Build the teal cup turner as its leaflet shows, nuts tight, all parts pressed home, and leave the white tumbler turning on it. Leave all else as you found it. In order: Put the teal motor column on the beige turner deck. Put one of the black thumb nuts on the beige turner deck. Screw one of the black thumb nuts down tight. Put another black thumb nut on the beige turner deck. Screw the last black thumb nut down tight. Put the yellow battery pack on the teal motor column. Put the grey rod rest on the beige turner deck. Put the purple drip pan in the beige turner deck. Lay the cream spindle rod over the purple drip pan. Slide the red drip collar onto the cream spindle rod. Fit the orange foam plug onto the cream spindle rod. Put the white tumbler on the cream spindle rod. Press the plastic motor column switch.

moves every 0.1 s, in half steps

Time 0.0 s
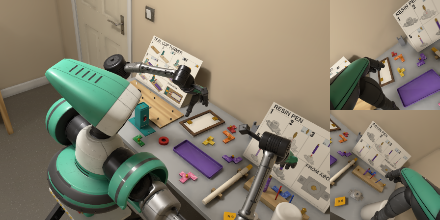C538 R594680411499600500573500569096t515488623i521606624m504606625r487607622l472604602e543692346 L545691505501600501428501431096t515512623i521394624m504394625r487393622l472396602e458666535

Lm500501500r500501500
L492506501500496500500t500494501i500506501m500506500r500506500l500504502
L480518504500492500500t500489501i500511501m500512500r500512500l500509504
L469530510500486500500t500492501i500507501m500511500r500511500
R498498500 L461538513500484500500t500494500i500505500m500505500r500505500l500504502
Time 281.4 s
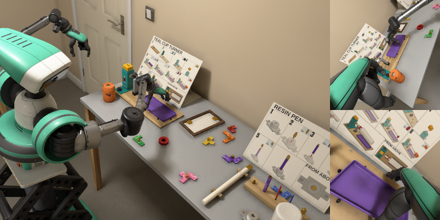C538 R502752596501600498574500568096t515482620i521609623m504612622r487613619l471610599e476704494 L402687605500600500400500490037t515489624i515418625m506457574r490460566l479461559e308684593

R500484496
R500496498500500500500
hold
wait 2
Rt500501501i500502499m500499500r500499500
Rt500503502i500499500m500497501r500498501l500499500
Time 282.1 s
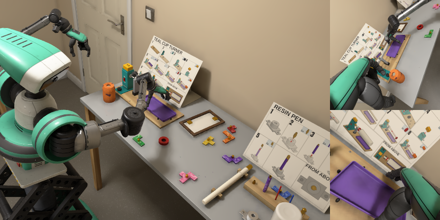C538 R502751595501600498574501568096t515483620i521609623m504612622r487613619l472610599e477703494 L402687605500600500400500490037t515489624i515418625m506457574r490460566l479461559e308684593

Rt500505503i500497501m500495502r500496502l500497502
Ri500498501m500495503r500495503l500496503
Rl500497502
Rl500497502
hold
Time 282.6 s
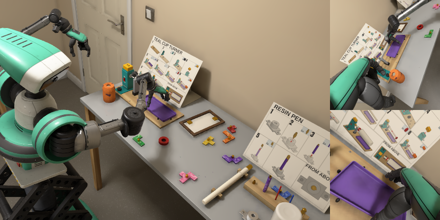C538 R502751595501600498574501568096t515487623i521606624m504606625r487607622l472603603e477703494 L402687605500600500400500490037t515489624i515418625m506457574r490460566l479461559e308684593

hold
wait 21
R502498496t500503501i500499500r500499500l500499501
R512494479500506500500t500512502i500494501m500494500r500493500l500495503
R523490458502514500500t500517502i500489501m500488500r500488500l501491504
R539486433502522500500t500514501i500486501m500488500r500489500l501492504
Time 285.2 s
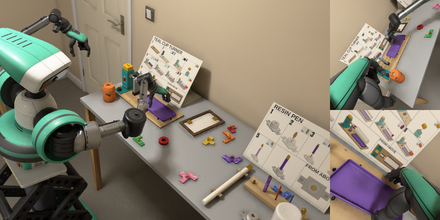C538 R505750591501600499576500564086t516498625i521599625m504600625r487600622l472598606e479704490 L402687605500600500400500490037t515489624i515418625m506457574r490460566l479461559e308684593

R549482416502528500500t499510500i500488500m500488500r500489500l500493503e539492433
R554480404500530500500t499510500i500489500m500488500r500488500l500491502
R556482402500530500500t500511500i500489500m500488500r500488500l500490501
R556486400500530500500t500509500i500490500m500488500r500488500l500489500
R556486400500532500500t500502500i500499500m501500500r500494500l500495500
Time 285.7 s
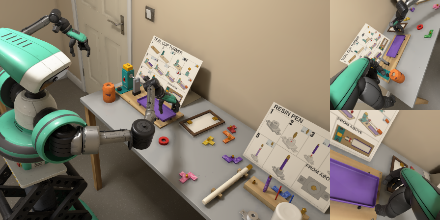C538 R519746568501600500590499543050t515515625i521579626m504581625r487581622l472582609e489703471 L402687605500600500400500490037t515489624i515418625m506457574r490460566l479461559e308684593

R556486400500532500500t500498500i500498500m500499500r500499500e518492429
R558488400500532500500m500499500r500498500l500499500e515488435
R558490400498532502500t500503499i500496499e511488439
R556492402498530502500t500501500i500498500
R556490402500530500500t500502500i500499500
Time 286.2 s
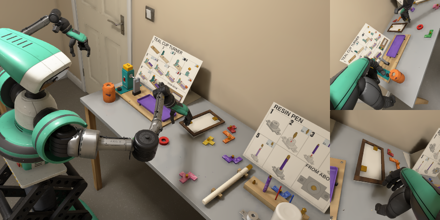C538 R534743543501600500599499516047t515516624i521576625m504579625r487577622l472579609e493701454 L402687605500600500400500490037t515489624i515418625m506457574r490460566l479461559e308684593

R556492400500530500500t500506499i500497500m500498499
R556494400500532502500t500503500i500499500m500499500
R556494402500532502500t500501500i500501500m500498500e498490452
R558494402498530500500t500498500e496488454
R558494402498530500500i500501500e495490459
